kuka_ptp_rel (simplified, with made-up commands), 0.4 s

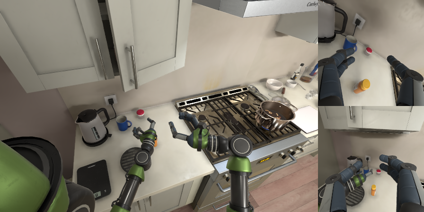R joints -19 17 108 84 -90 28, 531 161 450, 41 91 1, 90 -40 14, 39, tips 0 -29 145, 12 27 147, -12 27 147. L joints 7 -10 106 89 6 32, 598 381 243, 66 71 -25, 72 -51 47, 76, tips 0 47 146, 12 -46 147, -12 -46 147. Torso joints 816. Camera 109 38 914, 67 33 -66, 44 -90 0

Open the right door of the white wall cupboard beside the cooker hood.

R: PTP_REL {A1 -5.17, A2 3.90, A3 -1.56, A4 2.04, A5 6.06, A6 0.71}
R: GRIP(39.6)
L: PTP_REL {A1 6.74, A2 0.58, A3 -5.30, A4 -0.66, A5 -21.39, A6 -6.09}
L: GRIP(76.3)
